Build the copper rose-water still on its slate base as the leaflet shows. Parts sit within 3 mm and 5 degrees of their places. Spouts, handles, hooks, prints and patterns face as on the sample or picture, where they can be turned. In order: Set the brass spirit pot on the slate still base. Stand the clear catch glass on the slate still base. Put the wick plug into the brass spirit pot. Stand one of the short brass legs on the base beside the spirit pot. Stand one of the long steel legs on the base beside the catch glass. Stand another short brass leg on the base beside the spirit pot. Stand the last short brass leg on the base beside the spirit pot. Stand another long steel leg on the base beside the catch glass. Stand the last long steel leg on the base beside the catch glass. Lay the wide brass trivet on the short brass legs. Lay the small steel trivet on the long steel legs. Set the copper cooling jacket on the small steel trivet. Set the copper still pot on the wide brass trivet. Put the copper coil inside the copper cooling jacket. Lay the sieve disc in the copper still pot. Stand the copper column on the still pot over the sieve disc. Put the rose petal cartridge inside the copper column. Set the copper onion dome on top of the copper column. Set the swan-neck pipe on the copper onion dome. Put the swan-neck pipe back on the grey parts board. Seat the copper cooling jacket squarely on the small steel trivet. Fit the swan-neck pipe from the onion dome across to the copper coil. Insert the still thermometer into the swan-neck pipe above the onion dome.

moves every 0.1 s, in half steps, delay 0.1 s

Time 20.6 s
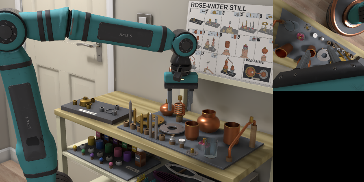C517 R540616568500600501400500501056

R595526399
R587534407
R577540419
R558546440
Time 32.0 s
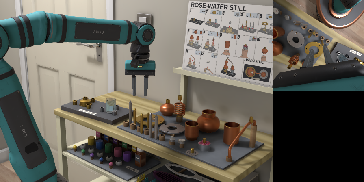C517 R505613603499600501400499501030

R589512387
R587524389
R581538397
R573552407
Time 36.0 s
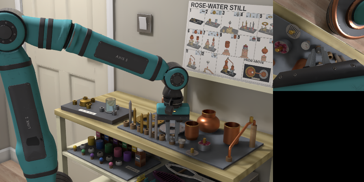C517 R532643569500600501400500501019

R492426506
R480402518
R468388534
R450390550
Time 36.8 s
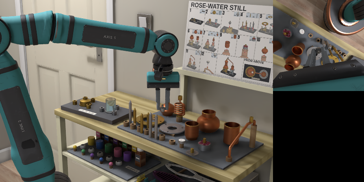C517 R522616580501600500400501501019

R401462601
R399474605
R397482607
R397492607
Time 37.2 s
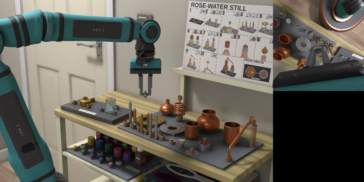C517 R507609597501600499400501501019

R397498607
R397504607
R397508607
R397514607
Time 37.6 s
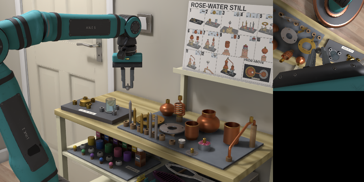C517 R492608612501600499400501501019

R397518607
R399524605
R399528605
R401534605500500502500
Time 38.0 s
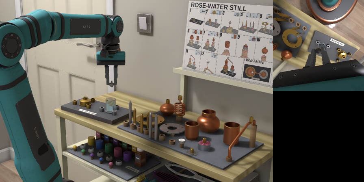C517 R473611632501600499400501501019

R401538605
R403544603
R405550599
R417552587
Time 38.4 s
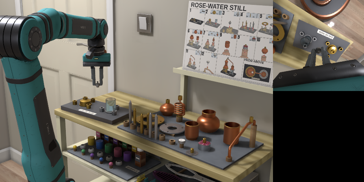C517 R459616647501600499400501501019

R430554572
R452552550
R470546530
R484536514
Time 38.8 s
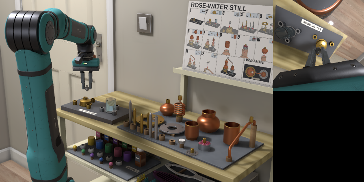C517 R445625662500600499400500501019

R492524506
hold
R500506498
hold
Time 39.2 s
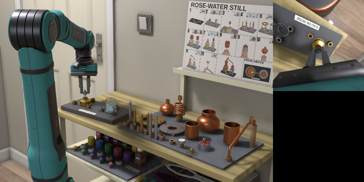C517 R443631664500600499400500501019

hold
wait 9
R500498496
R500502496502500500500
R500506498
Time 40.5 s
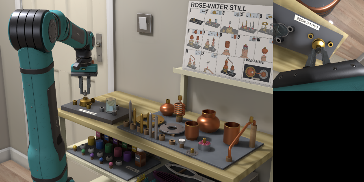C517 R443631664500600499400500501019

R500508498
R500508498502500500500
R500510498
R500510498
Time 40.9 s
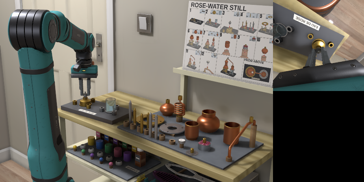C517 R444633664500600500400500501019

R498510498
R498508498
hold
hold
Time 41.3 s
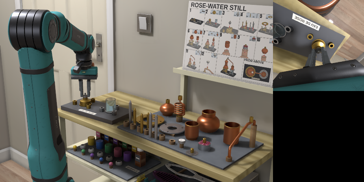C517 R444634664500600501400500501019

hold
R500500498500500500512
hold
hold
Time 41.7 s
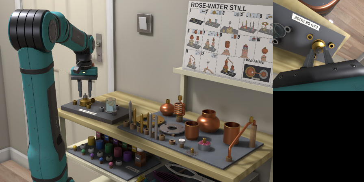C517 R444634664500600501400500501031

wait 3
R500486498
R500472496
R504456492
R512444484
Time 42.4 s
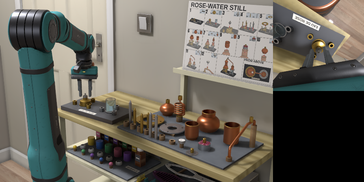C517 R444633664500600500400500501031

R534440464
R556444442
R575452420
R585462409500500500492
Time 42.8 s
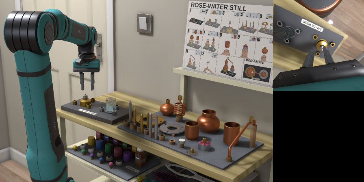C517 R448624660500600501400500501031

R591470403
R593476401
R593482401
R593486401
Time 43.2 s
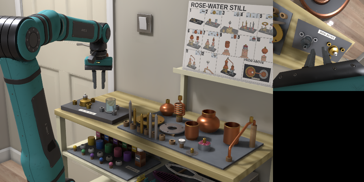C517 R463619645499600501400499501023

R595490401
R595494401
R595498401498500496500
R593502401
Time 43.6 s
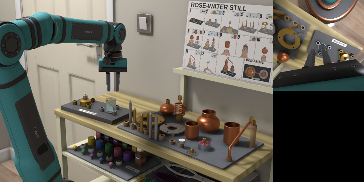C517 R479617629499600501400499501023

R585510407
R575516419
R560524438
R544530456
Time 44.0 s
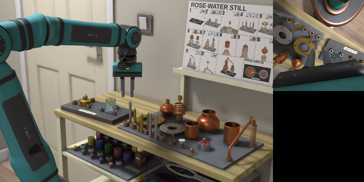C517 R493618613500600501400500501023

R526530474
R512524488
R502514496
hold
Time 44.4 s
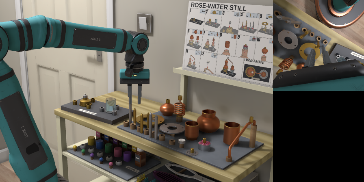C517 R499623608500600501400500501023

hold
R498498498
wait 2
R498506498
R498516498
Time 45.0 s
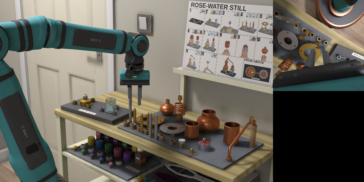C517 R499624608500600500400500501023

R498530498500500502500
R498538498
R500542500
R498542500
